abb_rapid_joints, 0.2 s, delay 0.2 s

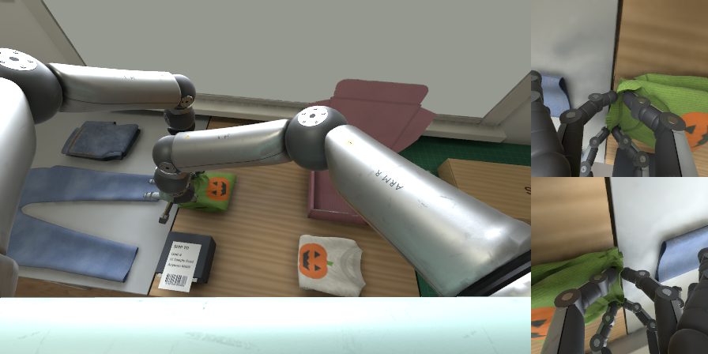R joints 76 -21 -110 63 -54 -20 92, 477 267 37, 27 26 -93, 13 94 30, 3, tips 0 -12 145, 23 93 136, 0 9 146, -23 94 136. L joints 91 22 -127 71 -66 14 -134, 560 252 34, -16 12 -98, -8 -99 -11, 5, tips 0 13 144, 23 -93 137, 0 -10 146, -23 -94 136. Torso joints 750. Base. Head 0 57. Camera 126 3 703, 54 0 -84, 0 -100 0
T_ROB_R: MoveAbsJ [76.2,-21.4,-109.6,63.2,-54.1,-19.8,92.4], vmax, fine, tool0;
T_ROB_R: g_MoveTo 3.3;
T_ROB_R: Set_thumb [0.0,-11.9,144.6];
T_ROB_R: Set_index [23.0,93.2,136.2];
T_ROB_R: Set_middle [0.0,9.0,145.9];
T_ROB_R: Set_ring [-23.0,94.0,136.3];
T_ROB_L: MoveAbsJ [90.7,22.3,-126.9,71.4,-66.4,14.4,-134.4], vmax, fine, tool0;
T_ROB_L: g_MoveTo 4.7;
T_ROB_L: Set_thumb [0.0,12.6,144.4];
T_ROB_L: Set_index [23.0,-93.0,136.9];
T_ROB_L: Set_middle [0.0,-9.7,145.6];
T_ROB_L: Set_ring [-23.0,-94.0,135.8];
Set_torso [750.4];
Set_base [0.0,0.0,0.0];
Set_head [-0.1,57.2];

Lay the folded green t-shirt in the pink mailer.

T_ROB_R: MoveAbsJ [76.1,-21.1,-109.4,63.1,-52.9,-19.6,91.5], vmax, fine, tool0;
T_ROB_R: g_MoveTo 14.4;
T_ROB_R: Set_thumb [0.0,-17.3,144.7];
T_ROB_R: Set_index [23.0,102.9,129.1];
T_ROB_R: Set_middle [0.0,15.3,146.3];
T_ROB_R: Set_ring [-23.0,101.8,129.5];
T_ROB_L: MoveAbsJ [90.8,22.7,-127.2,71.0,-66.3,14.6,-135.1], vmax, fine, tool0;
T_ROB_L: g_MoveTo 16.0;
T_ROB_L: Set_thumb [0.0,17.3,144.8];
T_ROB_L: Set_index [23.0,-103.0,128.9];
T_ROB_L: Set_middle [0.0,-15.8,146.6];
T_ROB_L: Set_ring [-23.0,-102.0,129.7];
Set_base [0.1,0.0,0.0];
